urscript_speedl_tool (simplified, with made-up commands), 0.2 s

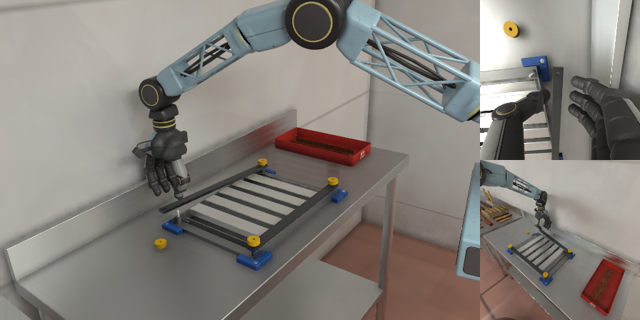R -217 579 1158, 0 100 0, -67 0 75, 36, tips 0 -30 176, 30 28 178, 0 29 178, -30 28 178. Camera 665, -2 40 92, 100 5 0

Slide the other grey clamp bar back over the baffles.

speedl(in_tool([-0.002, 0.009, 0.024, 0.00, 0.00, 0.00]), a=5)
rq_move(195)
set_thumb([0.000, 0.000, 0.000])
set_index([0.000, 0.000, 0.000])
set_middle([0.000, 0.000, 0.000])
set_ring([0.000, 0.000, 0.000])
